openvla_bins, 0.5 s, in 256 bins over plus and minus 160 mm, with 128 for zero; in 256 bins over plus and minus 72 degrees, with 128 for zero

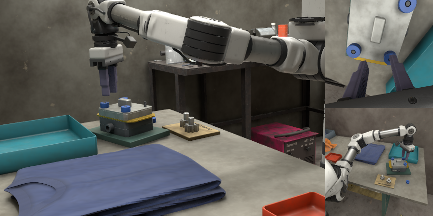R -147 -50 1170, 5 97 23, -35 23 -91, 36. Base. Camera 328, -6 -97 -22

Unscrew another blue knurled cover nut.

118 131 118 129 144 131 82 128 128 128
